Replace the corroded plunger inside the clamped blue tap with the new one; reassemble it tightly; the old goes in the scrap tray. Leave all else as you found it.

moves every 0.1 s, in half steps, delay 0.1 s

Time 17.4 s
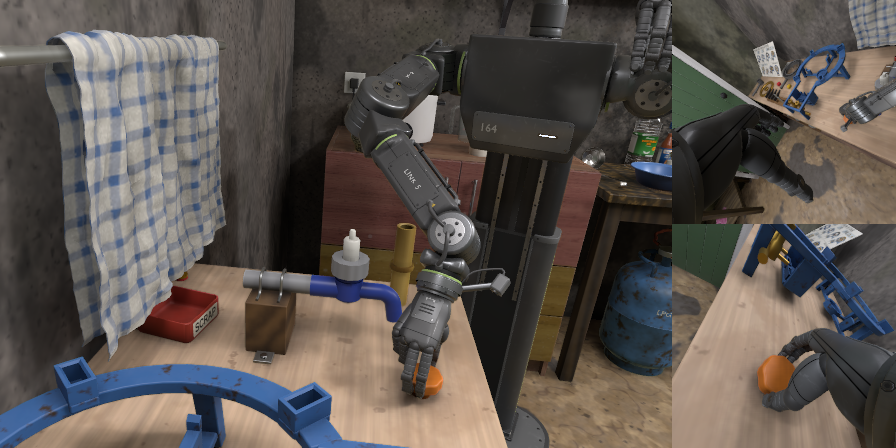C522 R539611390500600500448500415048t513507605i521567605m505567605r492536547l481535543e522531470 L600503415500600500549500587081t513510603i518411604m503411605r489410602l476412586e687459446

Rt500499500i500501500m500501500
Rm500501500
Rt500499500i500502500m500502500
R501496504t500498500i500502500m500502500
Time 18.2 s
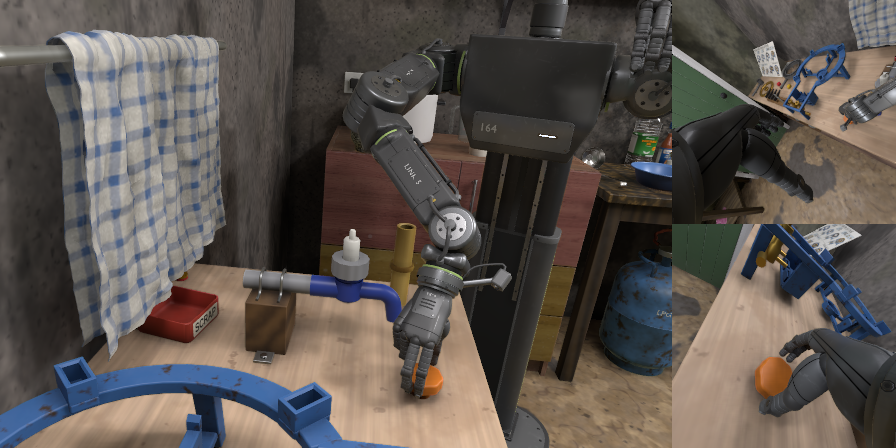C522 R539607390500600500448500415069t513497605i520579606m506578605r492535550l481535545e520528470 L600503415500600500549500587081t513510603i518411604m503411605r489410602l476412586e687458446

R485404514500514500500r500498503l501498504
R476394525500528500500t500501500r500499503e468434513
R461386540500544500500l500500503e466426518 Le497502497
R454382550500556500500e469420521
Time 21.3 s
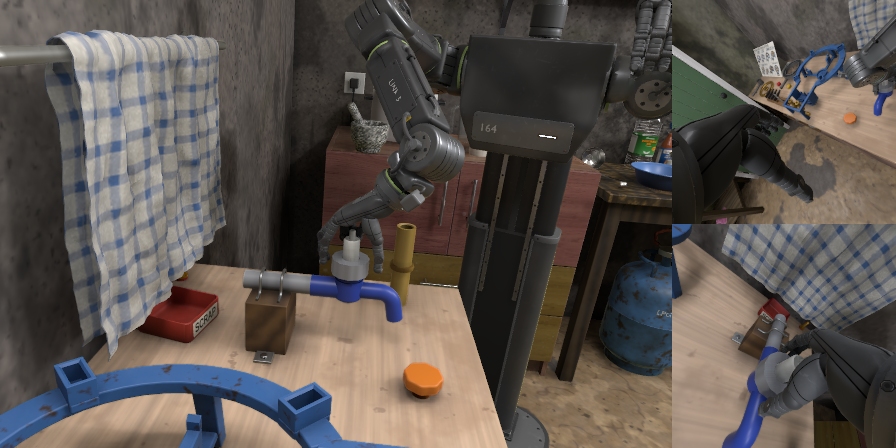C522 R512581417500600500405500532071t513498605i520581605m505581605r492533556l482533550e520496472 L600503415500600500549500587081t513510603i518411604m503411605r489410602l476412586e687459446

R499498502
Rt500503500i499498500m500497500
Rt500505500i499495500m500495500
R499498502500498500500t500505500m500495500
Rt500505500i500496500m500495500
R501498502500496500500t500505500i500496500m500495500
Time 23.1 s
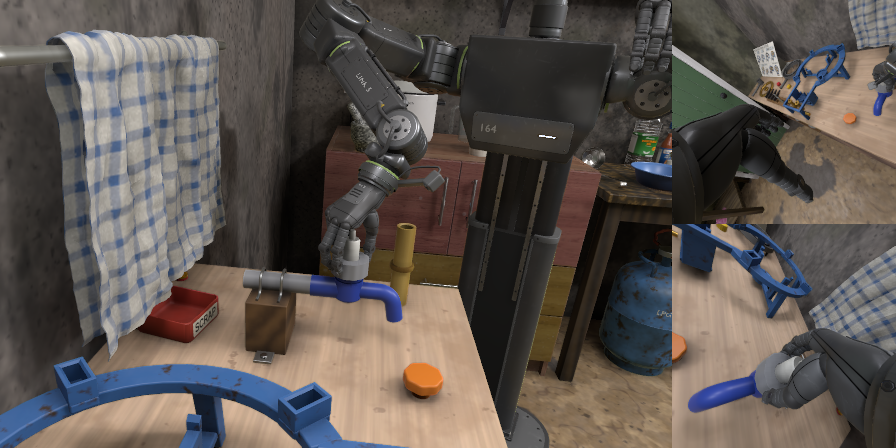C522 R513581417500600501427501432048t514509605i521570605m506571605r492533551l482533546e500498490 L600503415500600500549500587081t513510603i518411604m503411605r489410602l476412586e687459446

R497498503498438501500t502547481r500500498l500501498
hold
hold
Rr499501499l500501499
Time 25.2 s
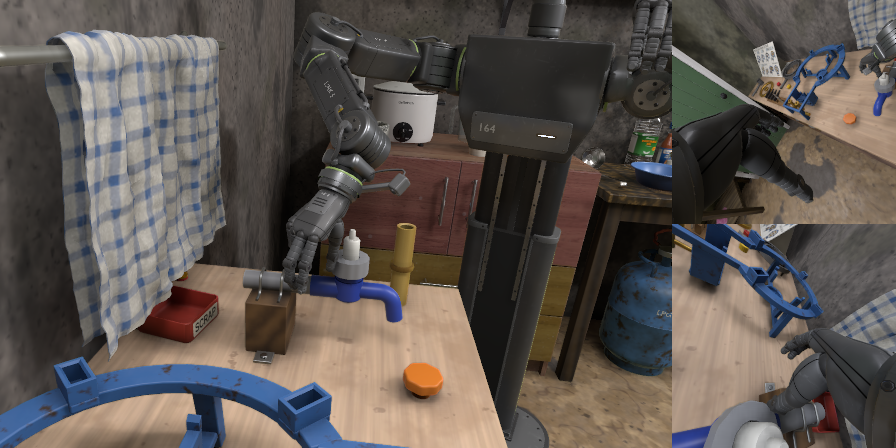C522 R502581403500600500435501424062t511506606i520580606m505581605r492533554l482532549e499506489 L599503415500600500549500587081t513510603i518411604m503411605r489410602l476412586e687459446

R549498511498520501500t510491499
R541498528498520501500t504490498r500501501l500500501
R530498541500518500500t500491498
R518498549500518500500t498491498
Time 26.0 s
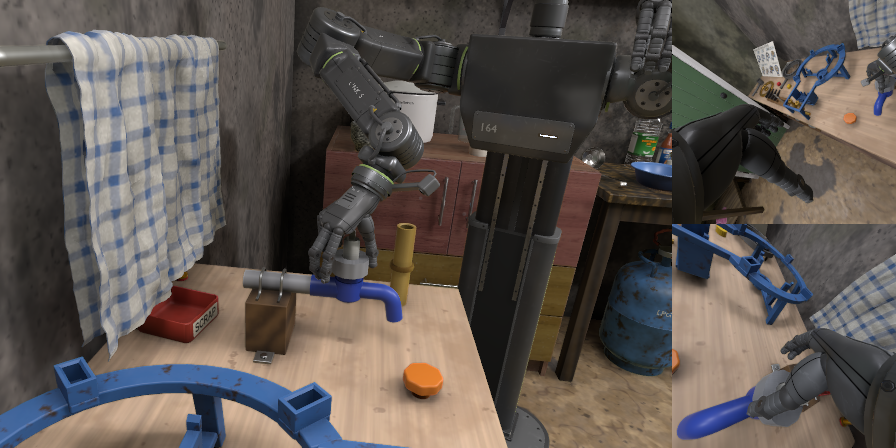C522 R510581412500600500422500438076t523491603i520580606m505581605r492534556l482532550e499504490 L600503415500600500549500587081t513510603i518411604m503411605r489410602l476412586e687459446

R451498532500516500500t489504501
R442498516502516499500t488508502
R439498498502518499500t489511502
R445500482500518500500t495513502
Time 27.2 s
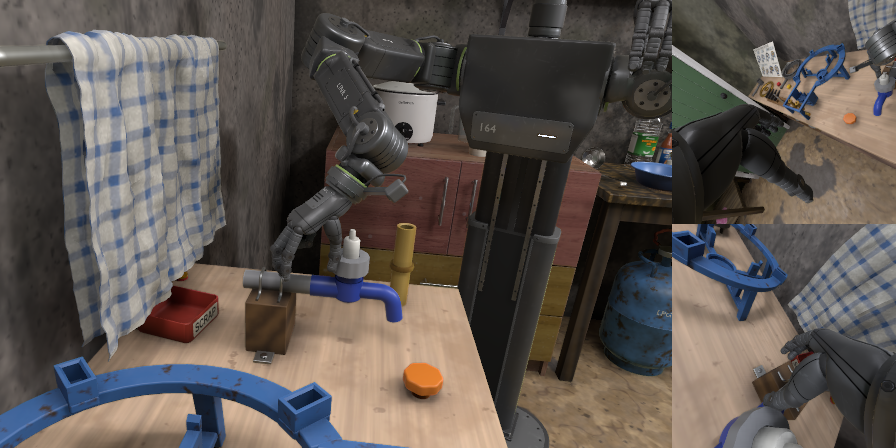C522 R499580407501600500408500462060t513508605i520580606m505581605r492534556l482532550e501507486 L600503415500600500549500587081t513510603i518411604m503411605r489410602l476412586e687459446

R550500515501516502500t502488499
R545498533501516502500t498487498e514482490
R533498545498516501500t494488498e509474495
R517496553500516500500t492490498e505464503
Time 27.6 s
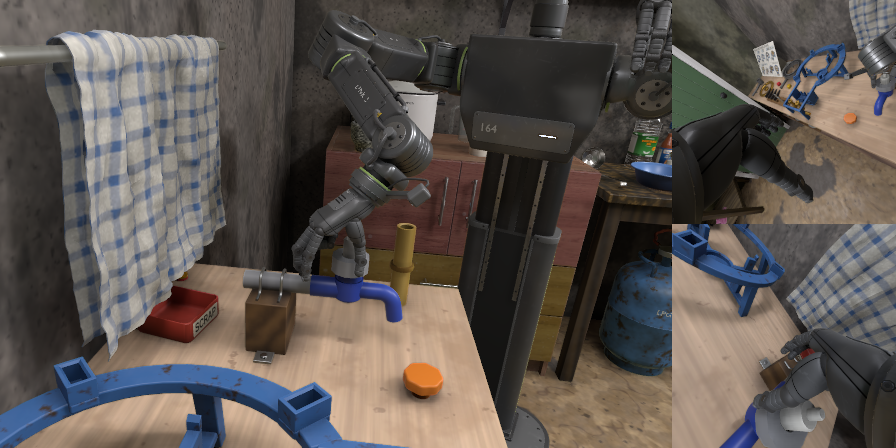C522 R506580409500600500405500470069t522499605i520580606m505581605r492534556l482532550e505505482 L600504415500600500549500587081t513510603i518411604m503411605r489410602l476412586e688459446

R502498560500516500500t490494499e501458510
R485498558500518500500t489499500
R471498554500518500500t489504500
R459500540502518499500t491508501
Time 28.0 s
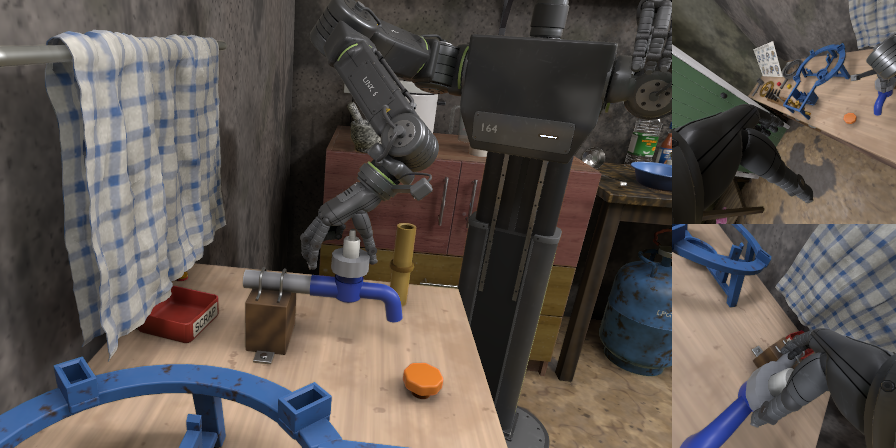C522 R507580418499600499402499481081t512487602i520580606m505581605r492534556l482532550e504499485 L601503415500600500549500587081t513510603i518411604m503411605r489410602l476412586e687459446

R450500529502516499500t495511502
R445500511501518498500t500510502
R449500498499518498500t504510502
R458500483500518500500t507509502
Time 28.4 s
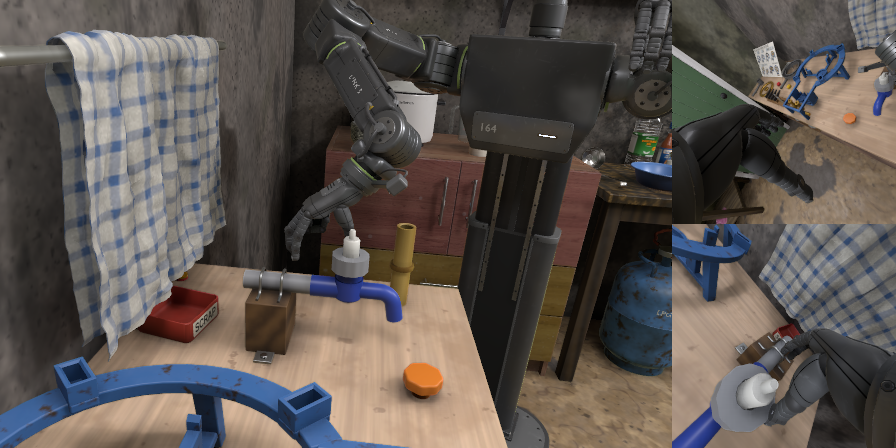C522 R499580422500600500401500490072t504496603i520580606m505581605r492534556l482532550e502499487 L600503415500600500549500587081t513510603i518411604m503411605r489410602l476412586e687459446

R469498471500518500500t509507502
R483498463500518500500t510504502
R499498459500518500500t510500501e536514459
R514498463500518500500t509497500e543508455
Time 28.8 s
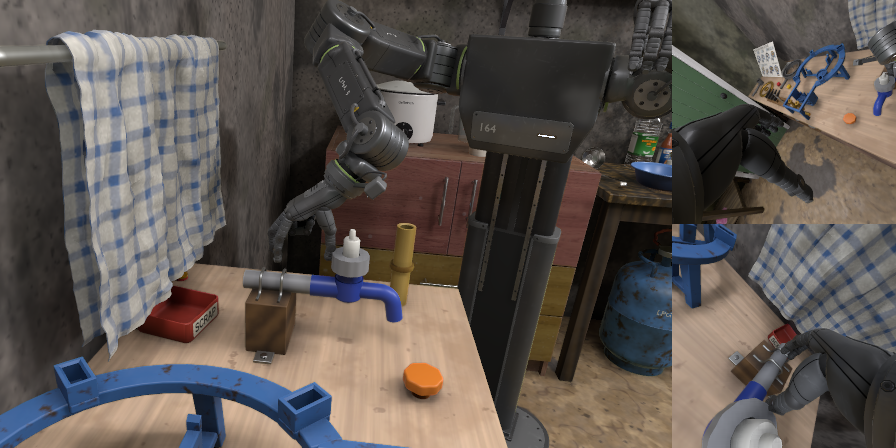C522 R495580418501600500400501498063t509505605i520580606m505581605r492534556l482532550e503501485 L600503415500600500549500587081t513510603i518411604m503411605r489410602l476412586e687459446

R528498467499518502500t507494500e551500452
R541498476499516502500t505492499e546502458
R551498488499516502500t502491499e540500466
R556498501500516500500t498490499e534500472
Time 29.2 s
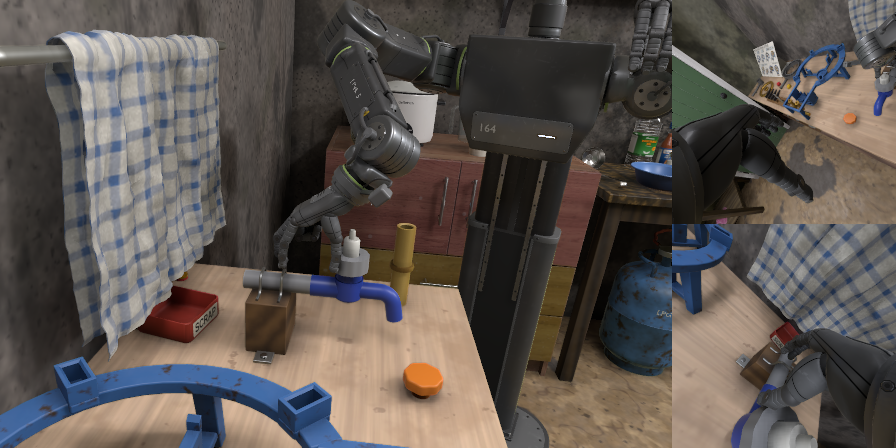C522 R499580412500600500400500509064t521504605i520580606m505581605r492534556l482532550e511502477 L600504415500600500549500587081t513510603i518411604m503411605r489410602l476412586e687459446

R560498512500516500500t494490499e531490479
R558496521500514500500t493491498e527484484
R553496527500512500500t491494498e525478487
R539496528500510500500t492498499e519478493
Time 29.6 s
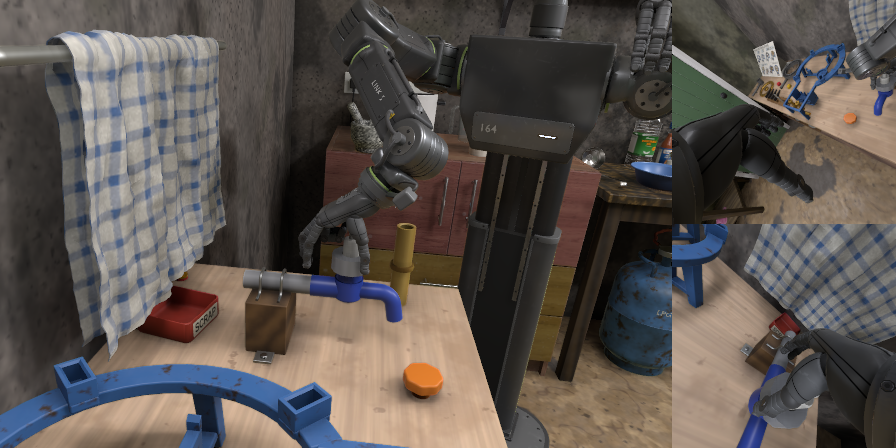C522 R507580413500600500401500516073t516495604i520580606m505581605r492534556l482532550e514500475 L600503415500600500549500587081t513510603i518411604m503411605r489410602l476412586e687459446

R531498522t497503501
R519498515500504500500t500504501
Rt501504501
hold
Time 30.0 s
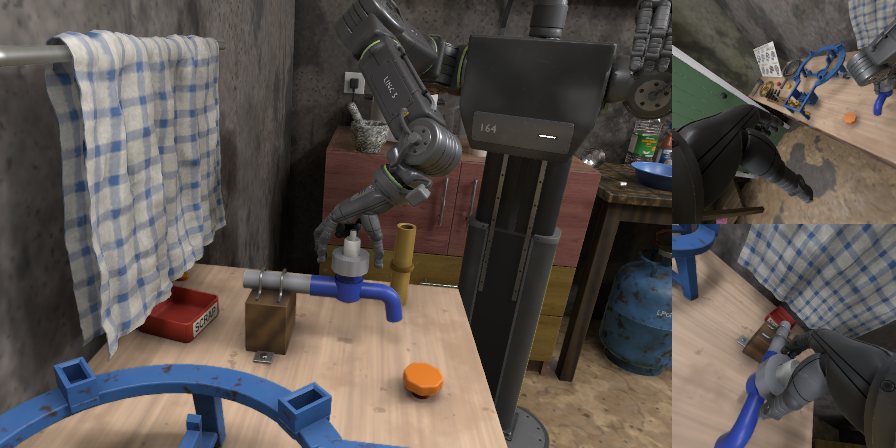C522 R512579417500600500402500520072t512496604i520580606m505581605r492534556l482532550e516497475 L600503415500600500549500587081t513510603i518411604m503411605r489410602l476412586e687459446

hold
hold
Rt500505500i500496500m500495500
R501498502500498500500
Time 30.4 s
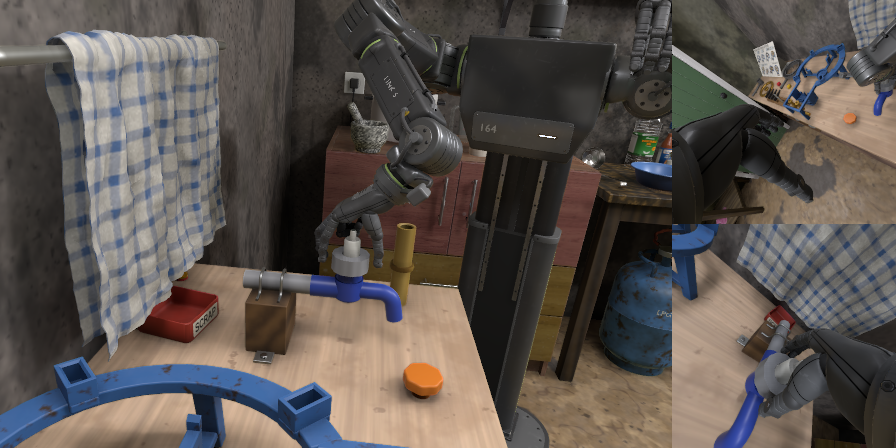C522 R512579417500600500402500520070t512498605i520580606m505580605r492534556l482532550e516496475 L600503415500600500549500587081t513510603i518411604m503411605r489410602l476412586e687459446

Rt500504500i500496500m500495500
R501498502500496500500t500504500i500496500m500495500
Rt500504500m500495500
R501500504500492500500t500504500i500496500m500495500
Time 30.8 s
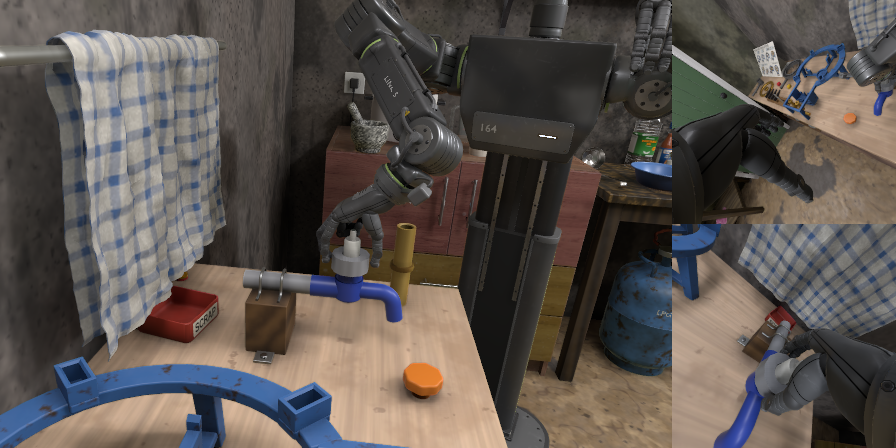C522 R512579417500600500402500519056t512504605i520574606m505573605r492534556l482532550e516496475 L600503415500600500549500587081t513510603i518411604m503411605r489410602l476412586e687459446

R501500504500474500500t500504500i500496500m500495500
R501498502500448500500t500504500i500496500m500501500
R499498502500416500500t500499500i500496500m500501500e467470536
R501498504500392500500t500506500i499498500m500496500e438484559
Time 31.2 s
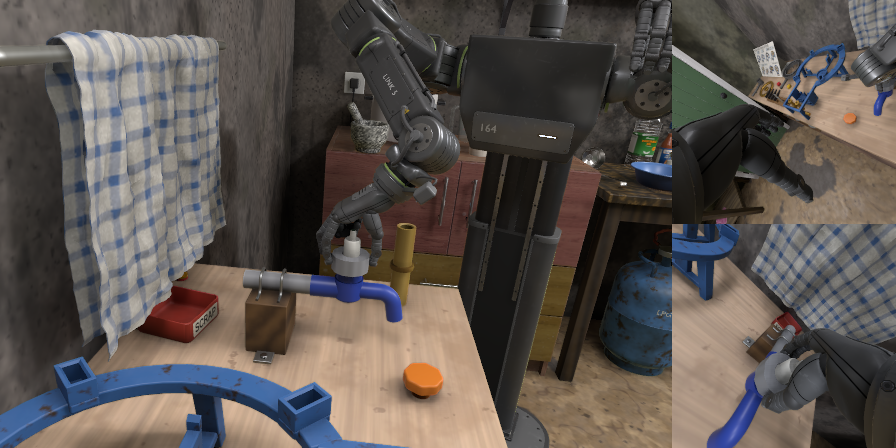C522 R512579417500600500400500502053t513506605i520571606m505572605r492534556l482532550e515495476 L600503415500600500549500587081t513510603i518411604m503411605r489410602l476412586e687459446

R502498506499376498500t500519498i499493499m500490498r500500498l501501499e407518582
R502496506499370498500t501531495i499488499m500485497l501500498e389552602
R499496504498368499500t500531493i499485498m500484496r500500497l501500498e393568609
R497494505498366501500t500531493i499483498m500482496l500500498
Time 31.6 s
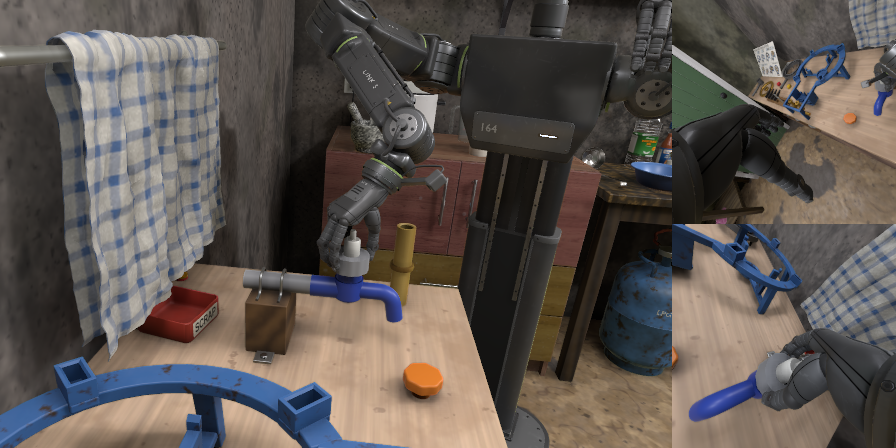C522 R513579417501600501420501441050t514508605i520571605m505571605r492534554l483533548e503496487 L600504415500600500549500587081t513510603i518411604m503411605r489410602l476412586e687459446

R497494505498366501500r500500498l500500498e436540591
R497494505498368501500r499500498l500500498
R497496505498374499500r499500498
R497494503496382499500r500500498l501501498e480528533
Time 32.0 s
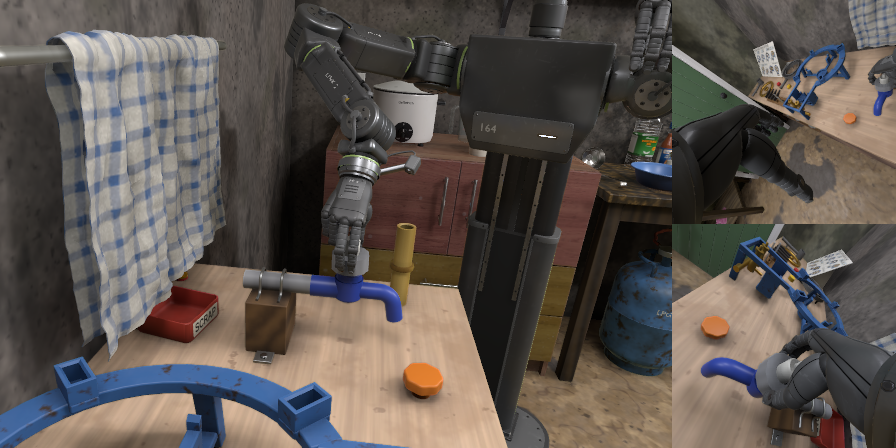C522 R513579417500600503488503401049t513509605i521571605m506571605r492534551l482533546e491502503 L600503415500600500549500587081t513510603i518411604m503411605r489410602l476412586e687459446

R496494501494388500500e479568529
R496492501495386497500r500501498l500501498
R496494501497382497500
R498496501497374497500
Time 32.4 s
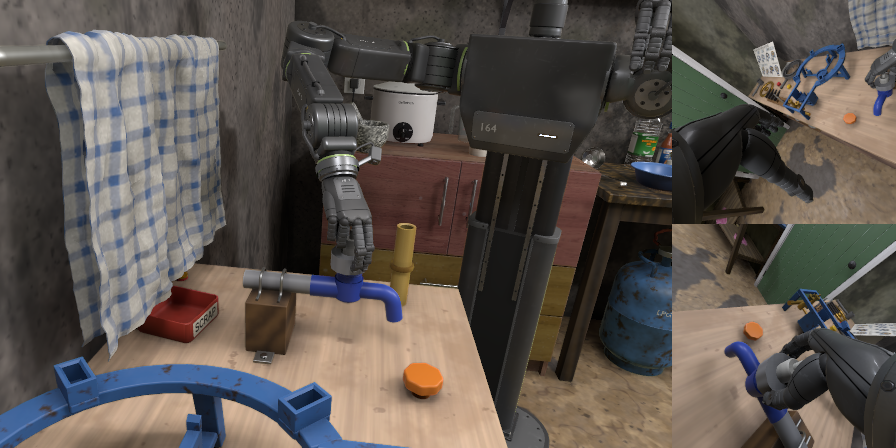C522 R512578417498600502548503412049t513509605i521570605m506571605r492535549l482534544e488513506 L600503415500600500549500587081t513510603i518411604m503411605r489410602l476412586e687458446

R500496500496370495500r500501498l500501499
R501496502498366494500e551542415
R501496502498376494500
R502496501499400496500e560502410
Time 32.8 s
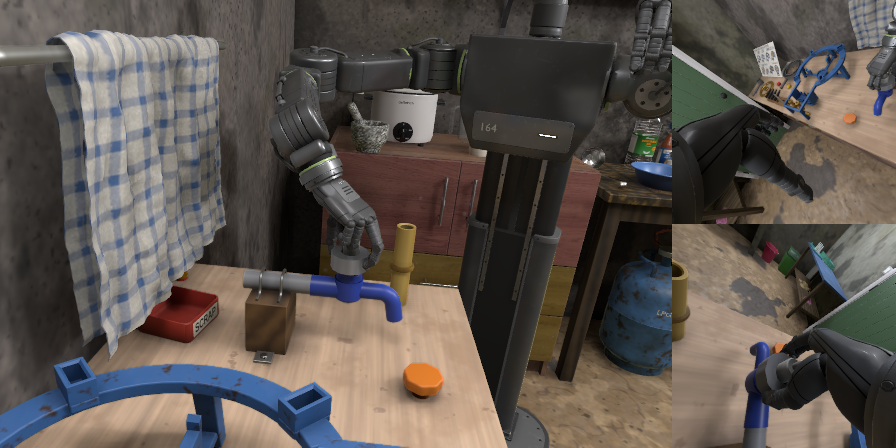C522 R512578417498600501590502456049t514509605i521570605m506571605r492536547l482535543e492521499 L600503415500600500549500587081t513510603i518411604m503411605r489410602l476412586e687459446

R505496503501424496500e559470421
R505496503501442498500e561436423 Le498498499
R501492502500462500500e553438437
Re537454461
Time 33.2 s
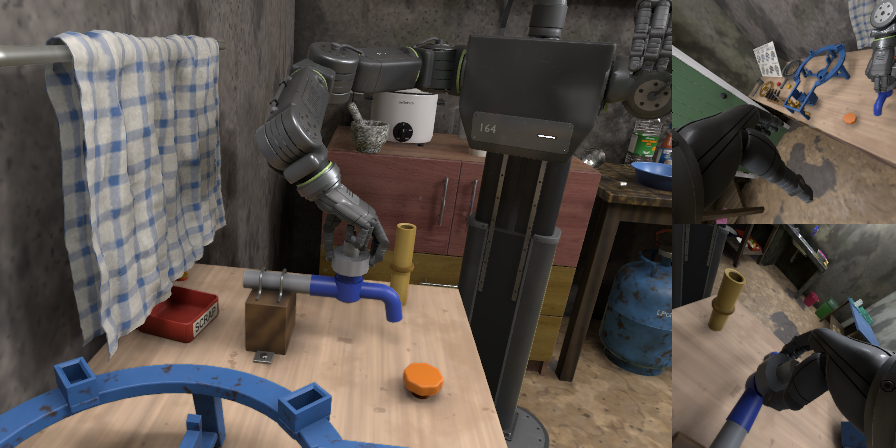C522 R513579417501600501600499498049t512508605i521569605m505570605r492536547l482535543e500518486 L600503415500600500549500587081t513510603i518411604m503411605r489410602l476412586e687459446

R498492501499492502500
hold
hold
hold
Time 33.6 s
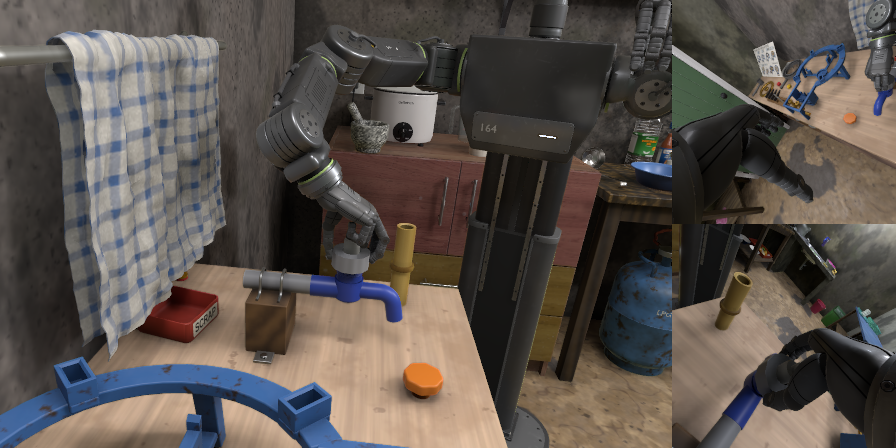C522 R512578417500600500600500504049t512508605i521569605m505570605r492536547l482535543e505512482 L600503415500600500549500587081t513510603i518411604m503411605r489410602l476412586e687459446

R501484504500506500500
R501468504500514500500e483488519
R501448504500524500500i498486498m499484496e470484535
R501434504500534500500
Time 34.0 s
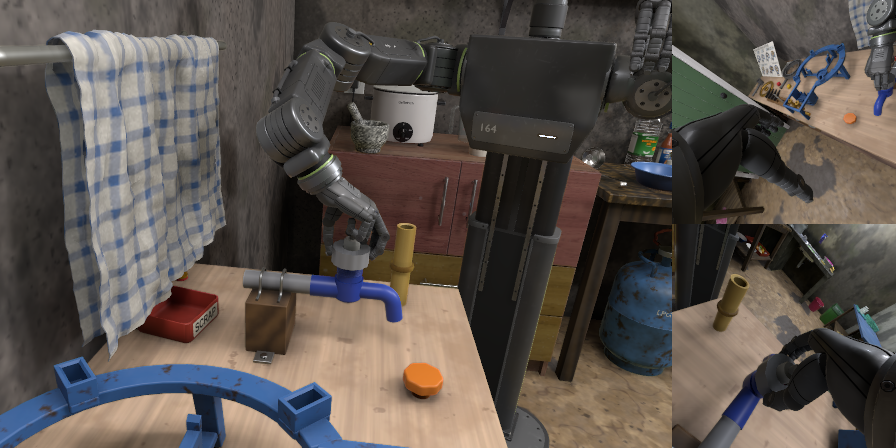C522 R512574417500600500600500498049t512508605i521569605m505570605r492536547l482535543e502510484 L600504415500600500549500587081t513510603i518411604m503411605r489410602l476412586e687459446

R499424504500540500500
R502420506499546498500
R501424512499554498500e460466563
R500432521499564498500e453474578
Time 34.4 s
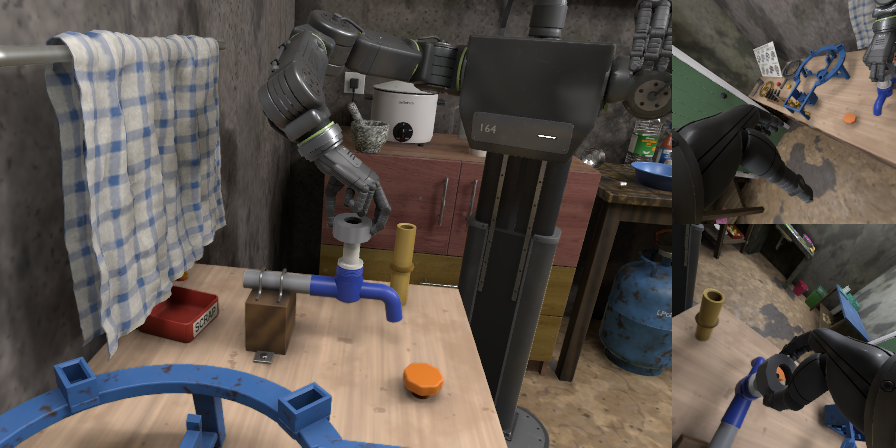C522 R512564417500600500598500478049t512508605i520569605m504570605r492536547l482535543e498505490 L600503415500600500549500587081t513510603i518411604m503411605r489410602l476412586e687459446

R494454539500580500500
R491476557498594501500
R491494571498604501500
R493506579499610498500e464474631
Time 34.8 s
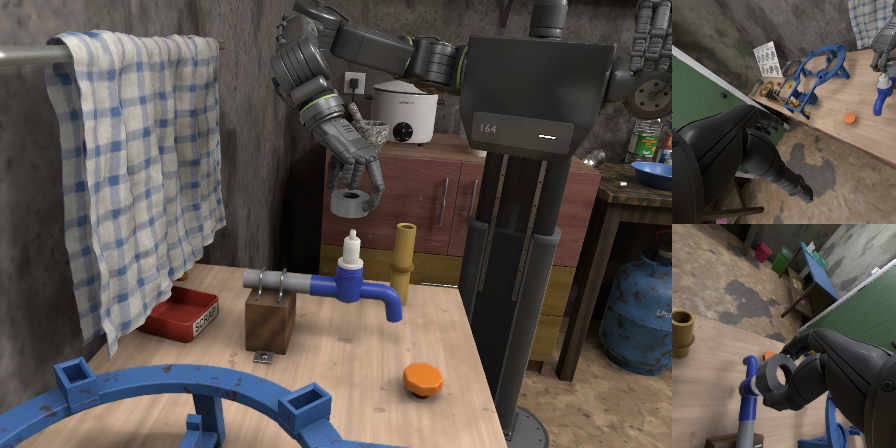C522 R510557425498600500574502433049t512508605i520569605m504570605r492536547l482535543e489498511 L600503415500600500549500587081t513510603i518411604m503411605r489410602l476412586e687459446

R496512582499612496500e471492625
R498516582497612497500e476514613
R498524575497606497500e482526590
R498536565497596497500e485540566
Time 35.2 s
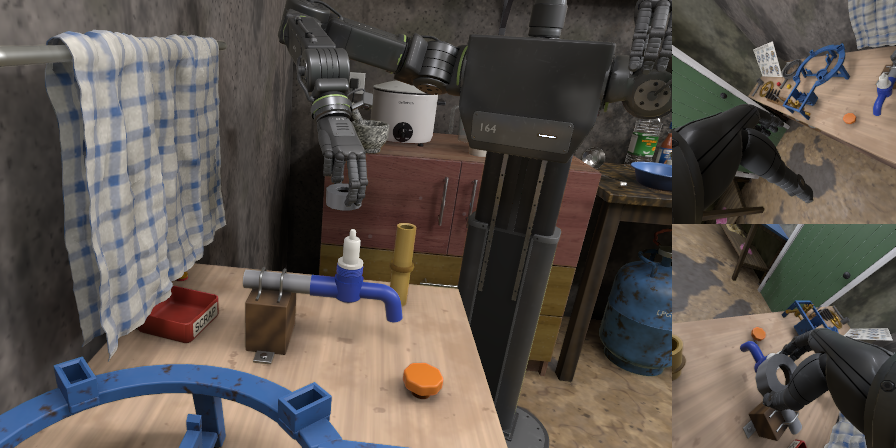C522 R509560438499600501523502403049t512508605i520569605m504570605r492536547l482535543e485498529 L600503415500600500549500587081t513510603i518411604m503411605r489410602l476412586e687459446

R496560547498570499500e489550534
R497586526496544501500e491550507
R497606513498522501500
R502616506
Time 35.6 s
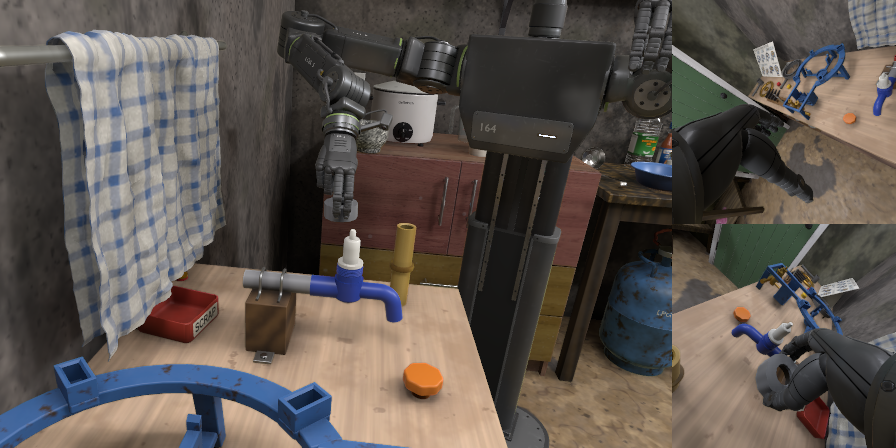C522 R509572443500600500491500400049t512508605i520569605m504570605r492536547l482535543e483506533 L600503415500600500549500587081t513510603i518411604m503411605r489410602l476412586e687459446

R501620504
R503622503
R501622504
R503620503e505562465
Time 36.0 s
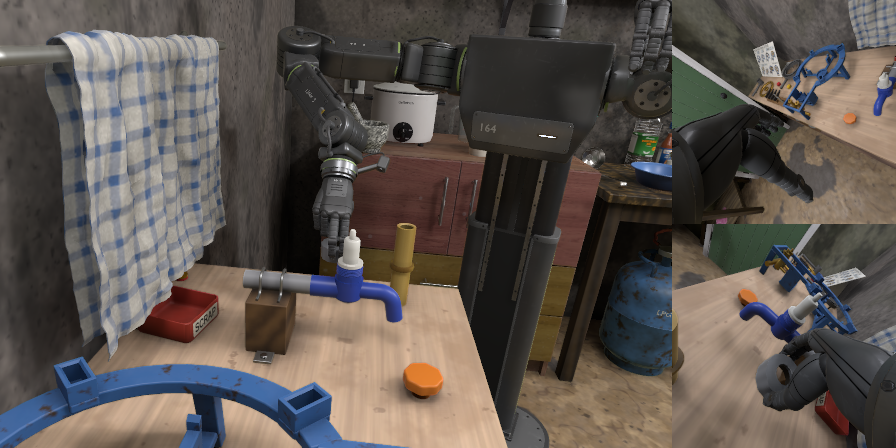C522 R509592444500600500490500400049t512508605i520569605m504570605r492536547l482535543e483515529 L600503415500600500549500587081t513510603i518411604m503411605r489410602l476412586e687459446

R502614501e507556465
R502602501
R502582501
R503558503
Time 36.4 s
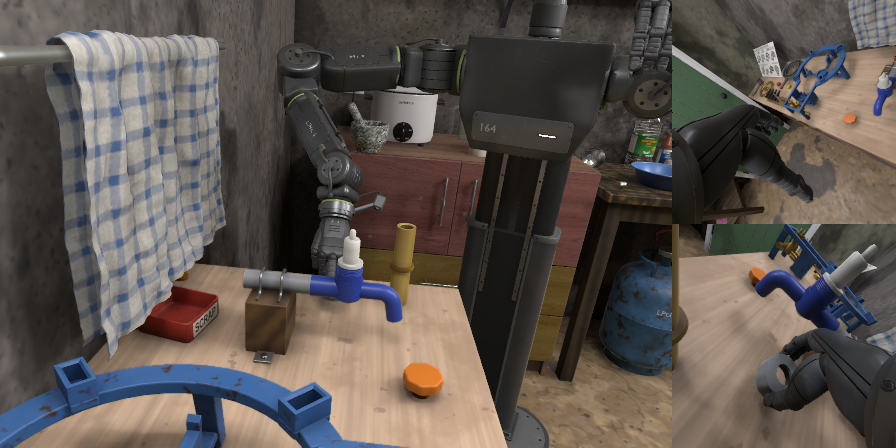C522 R509609444500600500490500400049t512508605i520569605m504570605r492536547l482535543e484523524 L600503415500600500549500587081t513510603i518411604m503411605r489410602l476412586e687459446

R503536503
R501522502
hold
hold
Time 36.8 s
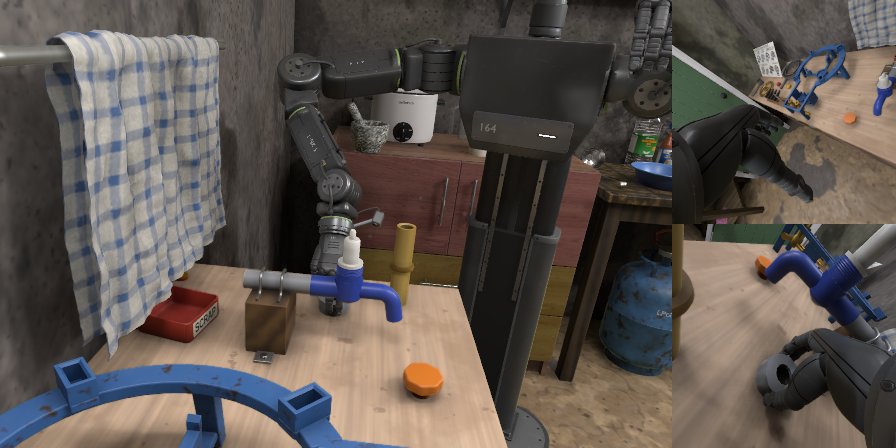C522 R509614444500600500490500400049t512508605i520569605m504570605r492536547l482535543e484526523 L600503415500600500549500587081t513510603i518411604m503411605r489410602l476412586e687459446

R501502502
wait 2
Rt502524496i499490499m501488498
Rt501508500i500496500m500496500
Rt500499500i500501500m500501500
Rt500499500i500501500
Rt500499500i500502500m500502500
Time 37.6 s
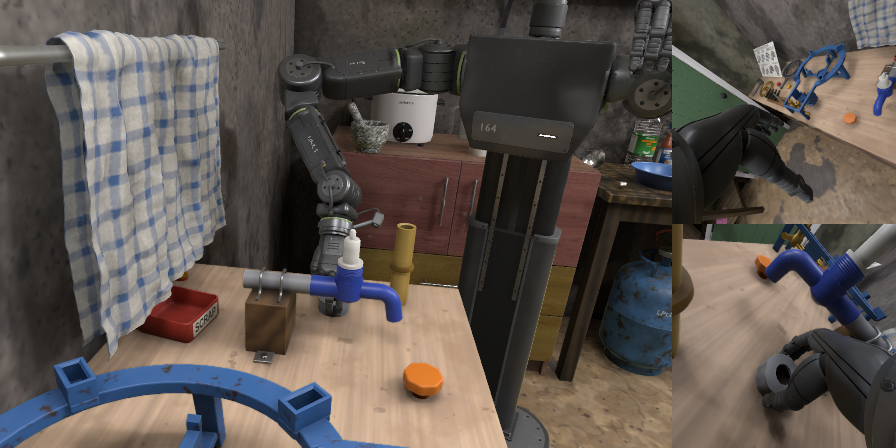C522 R509614444500600500490500400053t512505605i520570605m505571605r492536547l482535543e484527523 L600503415500600500549500587081t513510603i518411604m503411605r489410602l476412586e687459446

R501496502t500499500i500502500m500502500
R501480502t500495500i500506500m500506500r500500501l500500501
R502458501t500493500i500508500m500509500r500498503l501498502
R502438501t500495500m500506500r500499505l500498504
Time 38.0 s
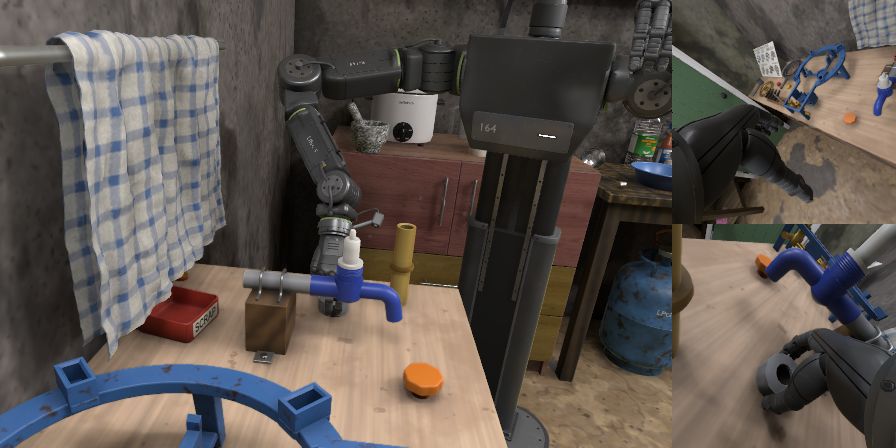C522 R509613444500600500490500400057t512504605i520573606m505574605r492536547l482535543e484526523 L600503415500600500549500587081t513510603i518411604m503411605r489410602l476412586e687459446

R502424501m501502500r500499503l500499503
R502416501r500500502l500500502e494448514
R501412502t500501500r500500502l500500501
R502410501l500500501
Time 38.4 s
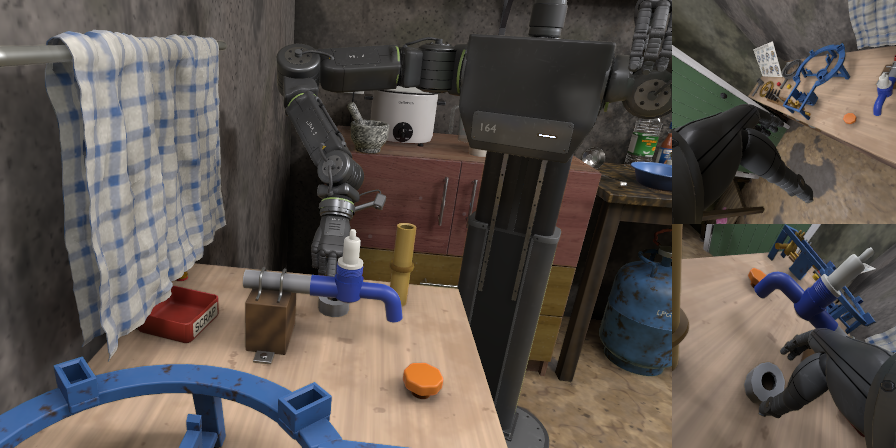C522 R509601444500600500490500400068t512498604i520579606m505580605r492534552l482533547e483518526 L600503415500600500549500587081t513510603i518411604m503411605r489410602l476412586e687459446

R501410502r500500502l500500501
R502408501r500500502l500500501
R502408501l500500501
R502410501l500500501
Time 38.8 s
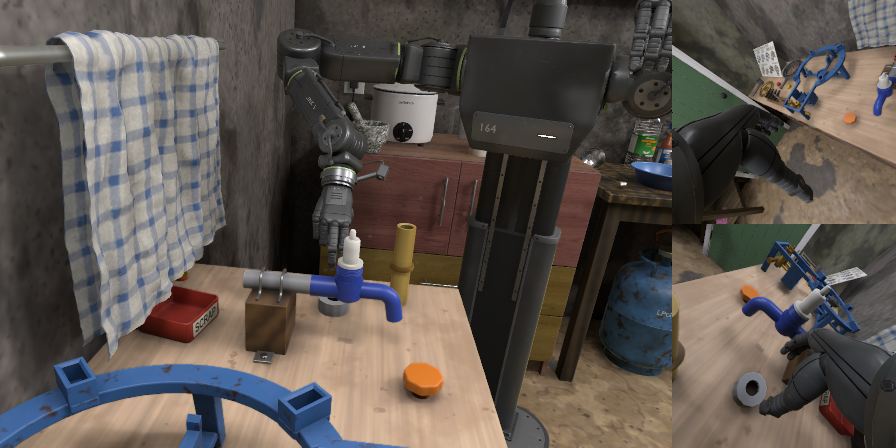C522 R509587444500600500490500400067t512499605i520579606m506579605r492534554l482533548e483511530 L600503415500600500549500587081t513510603i518411604m503411605r489410602l476412586e687459446

R502410501r500500501l501500502e502458520
R501410502e503462518
R502410499e505460511
R505412480
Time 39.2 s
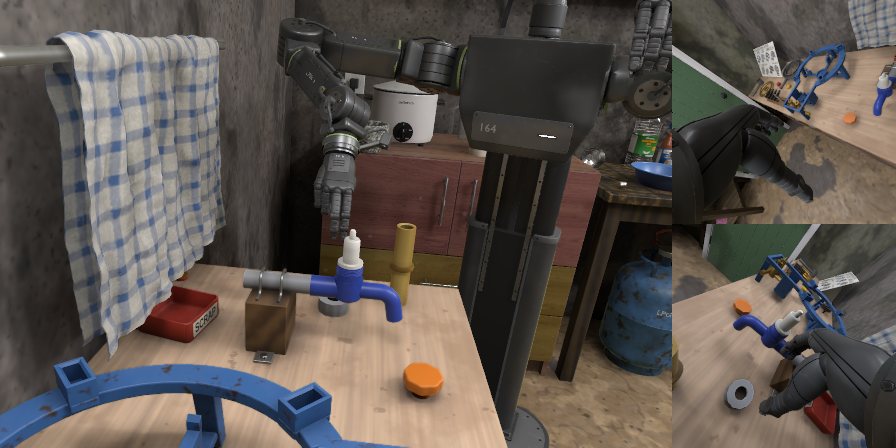C522 R509573444500600500490500400067t512499605i520579606m506579605r492534555l482533550e483505534 L600503415500600500549500587081t513510603i518411604m503411605r489410602l476412586e687459446

R510420454
R514438417500498500500
R517458391
R518476387500496500500
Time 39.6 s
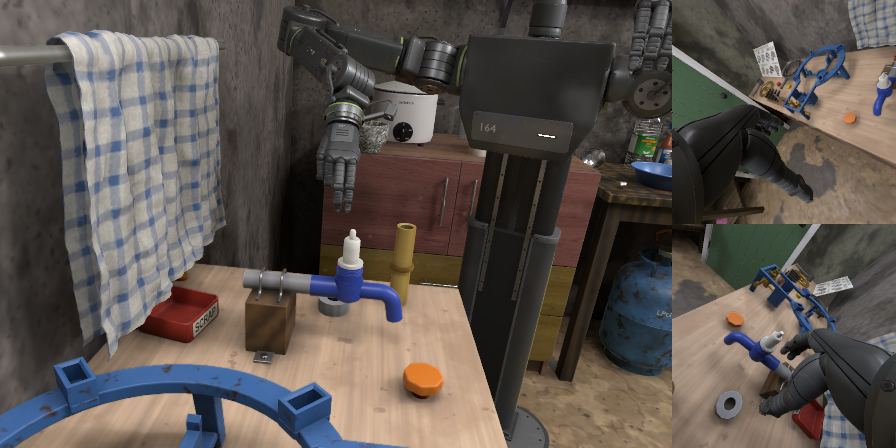C522 R509562438500600500490500400067t512499605i520579606m506579605r492534556l482533550e484500529 L600503415500600500549500587081t513510603i518411604m503411605r489410602l476412586e687459446

R517486398e528486401
R514494423e525490425
R511500449
R505506474
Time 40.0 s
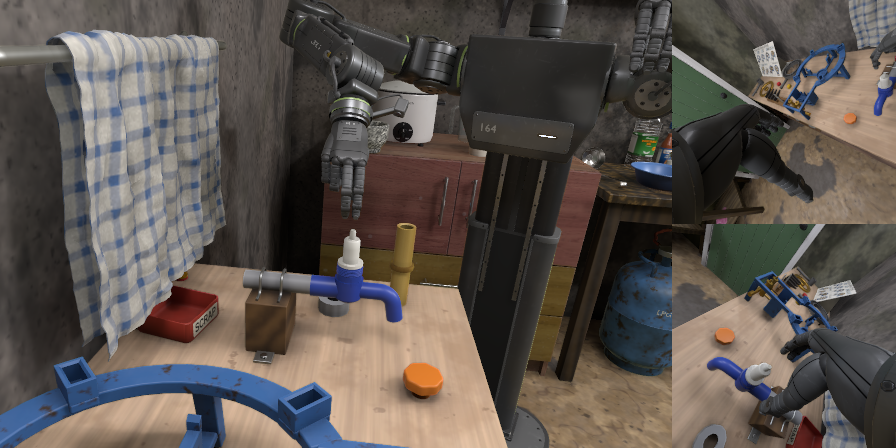C522 R512559420500600501492501400067t512499605i520579606m506579605r492534556l482533550e489497511 L600504415500600500549500587081t513510603i518411604m503411605r489410602l476412586e687459446

R503508487
R501508496
hold
hold
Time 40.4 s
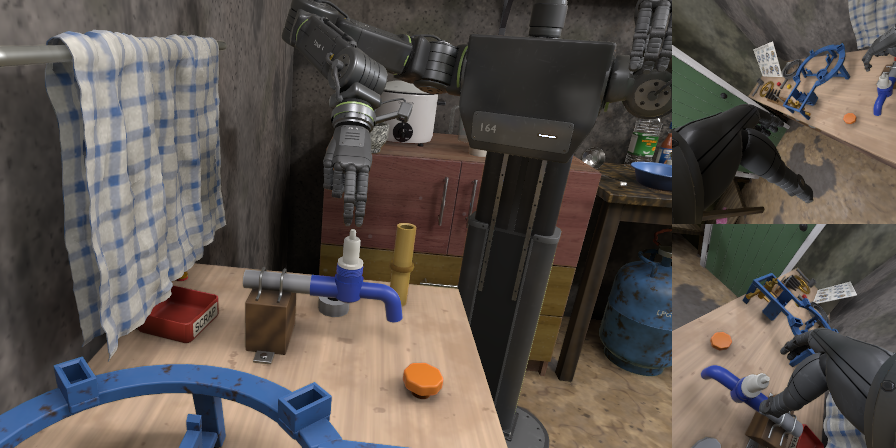C522 R512560417500600500492500400067t512499605i520579606m506579605r492534556l482533550e489497509 L600503415500600500549500587081t513510603i518411604m503411605r489410602l476412586e687459446

hold
hold
hold
R501516502t500503500i500498500m500497500
R502534501t500508500i500492500m500492500
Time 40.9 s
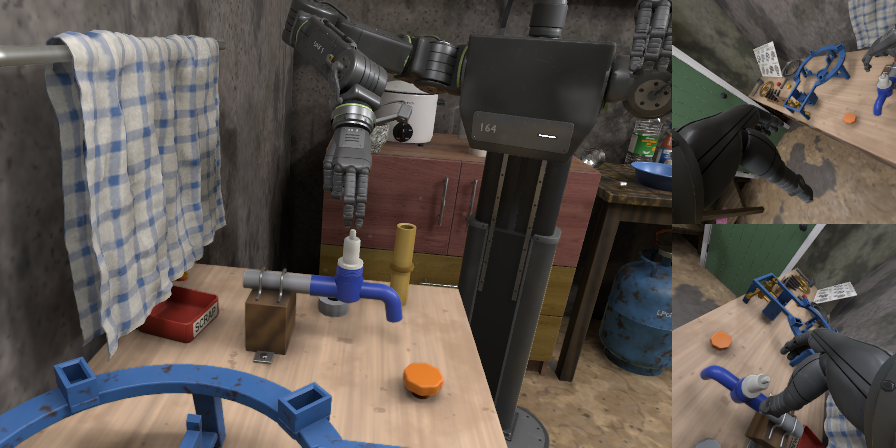C522 R512561417500600500492500400066t512500605i520579606m506579605r492534556l482533550e489498509 L600503415500600500549500587081t513510603i518411604m503411605r489410602l476412586e687459446

R502552501t500512500i500489500m500488500
R503558503t500511500i500489500m500489500
R503554503t500503500i499499500m500498500
R503544503t501513499i499494500m500494499r500500498l500500499
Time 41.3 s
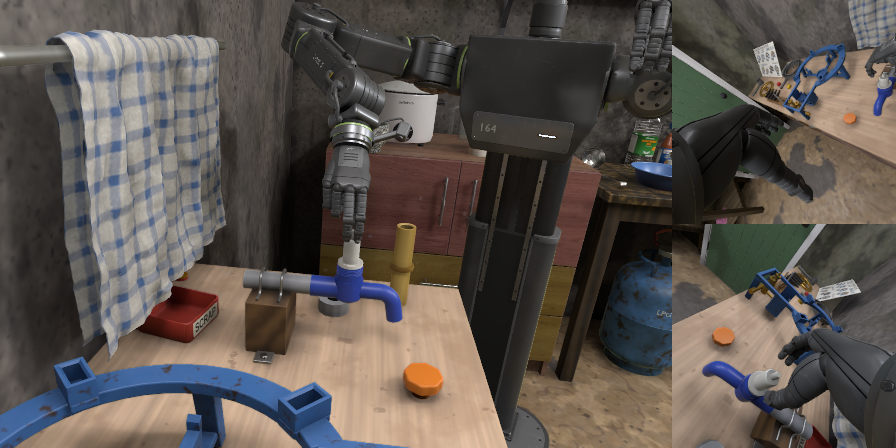C522 R512569417500600500492500400043t512511605i520568606m505567605r492534556l482533550e489502508 L600503415500600500549500587081t513510603i518411604m503411605r489410602l476412586e687459446

R502530501t500503500i500497500m500498500r499500500l499500500
R501520502t501507499i500494499m500494499r500500499l500500499
R501510502t500497500i500499500m500500501r500500501l500500501
Rt500497500m500501500
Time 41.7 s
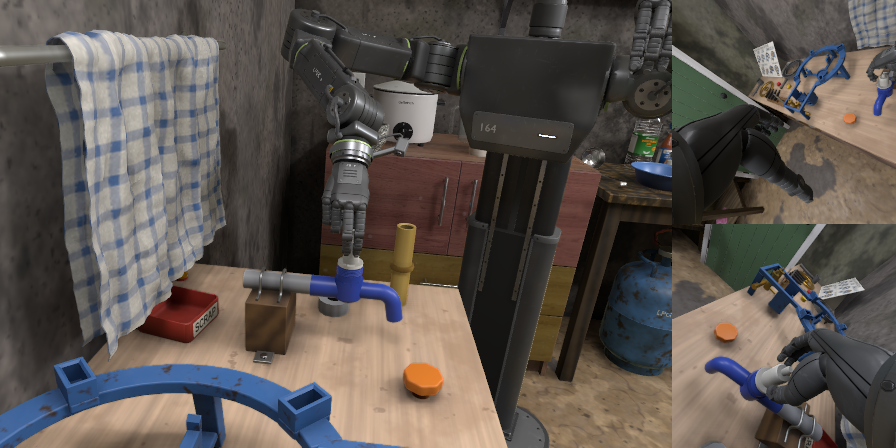C522 R512573417500600500492500400033t513518604i520563605m505563605r492534555l482533549e489504507 L600503415500600500549500587081t513510603i518411604m503411605r489410602l476412586e687459446

hold
Ri500501500
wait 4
R502500501
hold
hold
hold
R502498501t500503500i500497500m500497500
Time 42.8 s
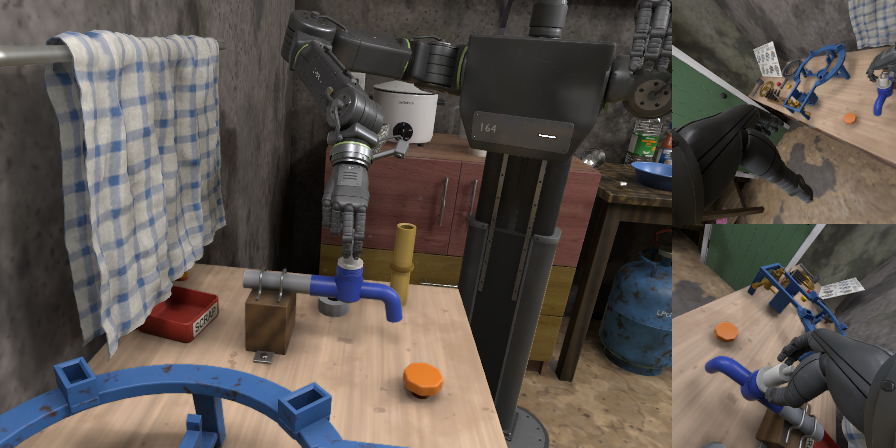C522 R512574417500600500492500400038t513514604i520565606m506565605r492534556l482533550e489505507 L600503415500600500549500587081t513510603i518411604m503411605r489410602l476412586e687459446

Rt500505500i500495500m500495500
Ri500495500
Rt500504500i500494500m500495500
Rt500504500i500494500m500495500
Ri500494500m500495500
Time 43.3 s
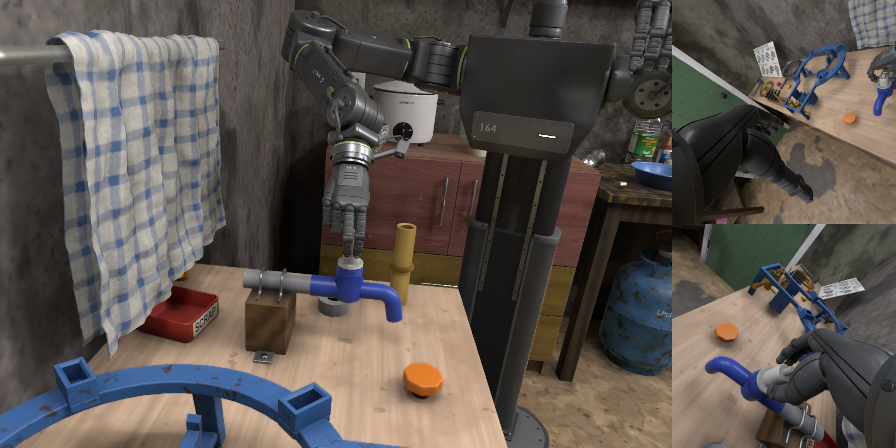C522 R513574417500600500492500400026t513520604i520558606m505559605r492534556l482533550e489505507 L600503415500600500549500587081t513510603i518411604m503411605r489410602l476412586e687459446

Rt500504500i500494500m500495500
Rt500504500i500494500m500495500
Rt499500500i500498500m500499500
R501496502t500507499i499497499m500498499r500500499l500500499e503490497
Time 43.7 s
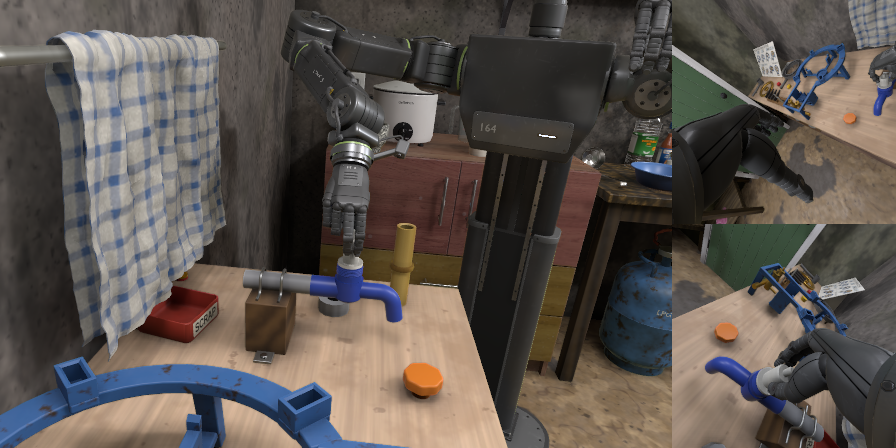C522 R513574417500600500492500400020t513521605i520553606m506554606r492534556l482533550e489505507 L600503415500600500549500587081t513510603i518411604m503411605r489410602l476412586e687459446

R501482502t501514496i499494497m500495497r500500497l500500498
R501462502t502518495i499492497m499493497l501500498
R501444502l501500498
R502432506t502517495i499491497m499492497r500500498l501500498
